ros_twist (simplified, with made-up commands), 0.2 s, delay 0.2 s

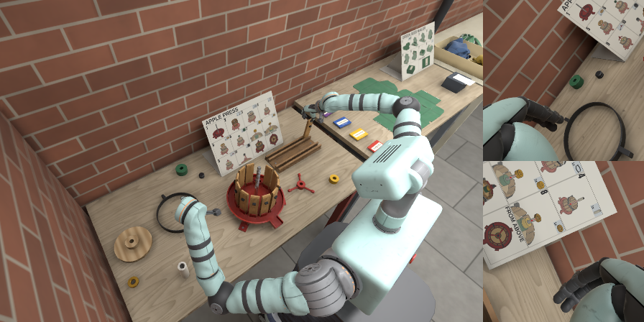R 596 -458 194, 3 -25 -97, 100 8 1, 25, tips 12 21 105, 17 58 106, 4 58 106. L 524 318 243, 0 0 -100, -96 30 0, 81, tips 13 10 103, 18 -89 104, 3 -90 105. Base. Camera 79 527 1092, 46 -46 -76, -68 -73 3

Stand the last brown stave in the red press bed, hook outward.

right_twist: {linear: {x: 0.009, y: -0.046, z: -0.031}, angular: {x: -0.05, y: 0.01, z: -0.19}}
right_gripper: {position: 0.025}
right_thumb: {thumb_x: 0.000, thumb_y: 0.000, thumb_z: 0.000}
right_index: {index_x: 0.000, index_y: 0.000, index_z: 0.000}
right_middle: {middle_x: 0.000, middle_y: 0.000, middle_z: 0.000}
left_twist: {linear: {x: 0.000, y: 0.000, z: 0.000}, angular: {x: 0.00, y: 0.00, z: 0.00}}
left_gripper: {position: 0.081}
left_thumb: {thumb_x: 0.000, thumb_y: 0.000, thumb_z: 0.000}
left_index: {index_x: 0.000, index_y: 0.000, index_z: 0.000}
left_middle: {middle_x: 0.000, middle_y: 0.000, middle_z: 0.000}
cmd_vel: {linear: {x: 0.000, y: 0.000}, angular: {z: 0.00}}
